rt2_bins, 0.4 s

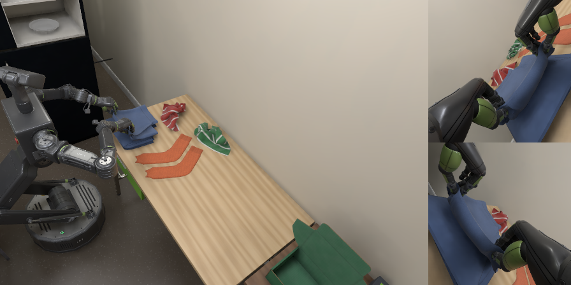R 471 -159 925, 39 -1 -92, 84 41 35, 3, tips 17 32 124, 22 50 126, 2 50 127, -13 47 121, -28 49 109. L 468 26 929, 39 0 -92, -84 41 -35, 1, tips 19 -33 123, 21 -50 126, 5 -48 126, -13 -47 121, -28 -49 109. Base. Camera -38 -1372 2217, 50 48 -72, 78 -61 14

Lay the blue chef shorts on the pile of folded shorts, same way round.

0 112 128 103 128 125 131 255 128 128 128 128 128 128 128 128 128 128 128 128 128 128 128 113 128 103 129 124 125 255 128 128 128 128 128 128 128 128 128 128 128 128 128 128 128 128 128 128
